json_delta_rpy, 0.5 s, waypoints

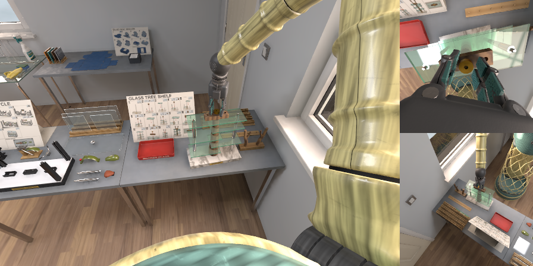R 746 -379 350, 0 0 -100, -63 -77 0, 39. Base. Head -23 45. Camera 126 -32 894, 65 -27 -71, -38 -92 0

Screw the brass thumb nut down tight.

{"arm": {"position": {"x": 0.1, "y": -0.5, "z": -0.2}, "rotation": {"roll": 0.2, "pitch": -0.2, "yaw": 43.3}, "grip": 0.00}, "head": {"pan": 0.1, "tilt": 0.0}}
